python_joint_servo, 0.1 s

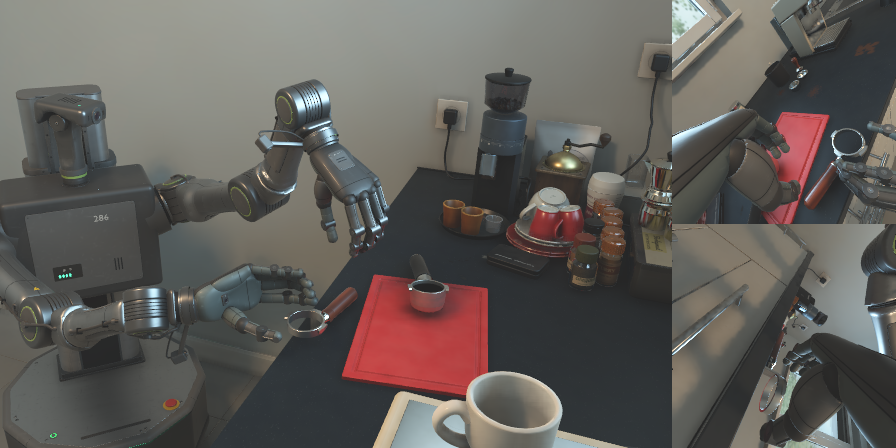R joints 86 -6 42 81 -47 -137, 853 278 41, 80 60 1, -60 79 10, 95, tips 18 0 148, 25 117 150, 5 110 149, -15 111 145, -33 112 128. L joints 103 35 38 8 -106 5, 821 390 149, 2 8 -100, -96 -26 -4, 46, tips 18 -24 148, 25 -88 149, 5 -87 149, -15 -88 145, -33 -90 130. Torso joints 319. Camera 1728 -57 657, -82 39 -43, 42 91 2
right.servo_j([1.505, -0.106, 0.725, 1.417, -0.817, -2.400])
right.gripper.move(0.095)
right.move_thumb(0.018, 0.000, 0.148)
right.move_index(0.025, 0.117, 0.150)
right.move_middle(0.005, 0.110, 0.149)
right.move_ring(-0.015, 0.111, 0.145)
right.move_little(-0.033, 0.112, 0.128)
left.servo_j([1.806, 0.609, 0.661, 0.136, -1.845, 0.096])
left.gripper.move(0.046)
left.move_thumb(0.018, -0.024, 0.148)
left.move_index(0.025, -0.088, 0.149)
left.move_middle(0.005, -0.087, 0.149)
left.move_ring(-0.015, -0.088, 0.145)
left.move_little(-0.033, -0.090, 0.130)
torso.move(0.319)

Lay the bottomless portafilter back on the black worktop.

right.servo_j([1.387, -0.100, 1.011, 1.252, -0.896, -2.186])
right.gripper.move(0.094)
right.move_thumb(0.018, 0.001, 0.148)
right.move_index(0.025, 0.115, 0.149)
right.move_middle(0.005, 0.111, 0.149)
right.move_ring(-0.015, 0.112, 0.145)
left.servo_j([1.805, 0.609, 0.663, 0.136, -1.846, 0.096])
